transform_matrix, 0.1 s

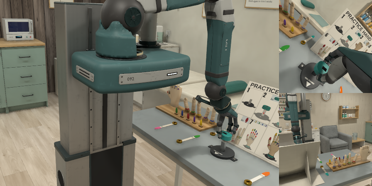R 57 507 90, 0 -1 -100, 2 100 -1, 38, tips 15 16 124, 21 69 125, 4 70 125. Base. Camera 714 -383 587, -78 54 -31, 55 83 5
matrix: -1.000 0.020 0.003 0.057 0.020 1.000 -0.007 0.507 -0.003 -0.007 -1.000 0.090; gripper: 0.038; thumb: 0.015 0.016 0.124; index: 0.021 0.069 0.125; middle: 0.004 0.070 0.125
base: 0.000 0.000 0.000

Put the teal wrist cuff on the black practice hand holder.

matrix: -1.000 0.020 0.007 0.058 0.020 1.000 0.001 0.507 -0.007 0.001 -1.000 0.070; gripper: 0.023; thumb: 0.016 0.037 0.120; index: 0.020 0.056 0.122; middle: 0.004 0.062 0.123
